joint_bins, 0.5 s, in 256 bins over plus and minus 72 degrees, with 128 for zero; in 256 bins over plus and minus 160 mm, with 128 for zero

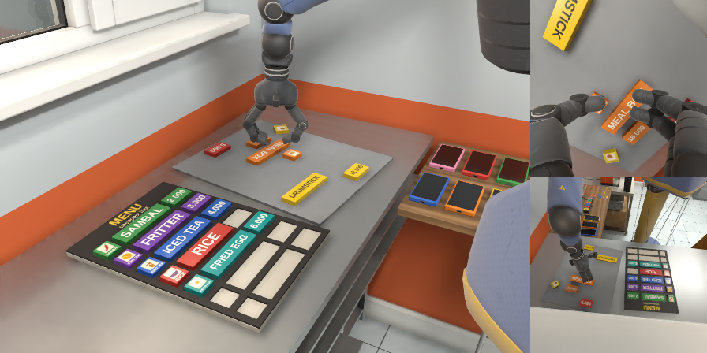R joints 71 121 -105 89 -58 10 82, 99 -1002 70, 2 0 -100, 93 -37 2, 38, tips 0 -31 159, 15 29 160, -15 29 160. Torso joints 788. Base. Camera 494 177 661, -26 -83 -49, -95 30 0

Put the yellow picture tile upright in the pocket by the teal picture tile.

121 116 120 90 135 151 93 63 128 128 128 128 128 128 128 128 128 128 128 128 128
